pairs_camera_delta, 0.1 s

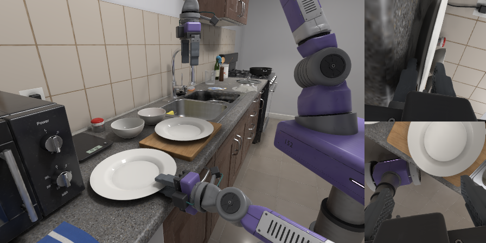R 27 -223 701, 1 93 37, -28 -35 89, 94. L -58 179 552, -78 -3 62, -17 -95 -26, 24. Camera 1310, -1 -93 -37

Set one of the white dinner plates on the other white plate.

R: position x=+0 y=+0 z=+0 | L: position x=-9 y=-2 z=+8 rotation rx=+0.0 ry=-0.4 rz=-0.1 grip=-24
